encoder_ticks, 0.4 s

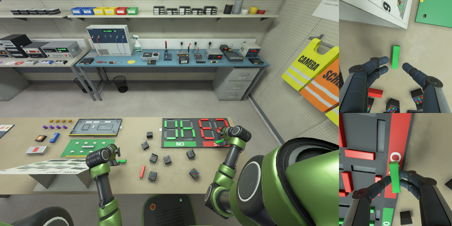R joints 43 -2 113 27 -81 138, 413 -458 851, 0 0 -100, -100 -4 0, 13, tips 0 -16 145, 12 14 146, -12 14 146. L joints 13 -14 124 15 -72 159, 425 275 850, 0 0 -100, 99 -15 0, 29, tips 0 24 145, 12 -23 146, -12 -23 146. Torso joints 624. Base. Camera 108 -15 1626, 64 -12 -76, -19 -98 0
2532,2020,3335,2360,1124,3619,13,0,-16,145,12,14,146,-12,14,146,2200,1890,3455,2214,1225,3852,29,0,24,145,12,-23,146,-12,-23,146,624,0,0,2048

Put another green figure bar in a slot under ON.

2509,2075,3307,2526,928,3300,0,0,-5,141,12,5,143,-12,5,143,2200,1890,3455,2214,1225,3851,29,0,23,145,12,-22,146,-12,-23,146,624,0,0,2048
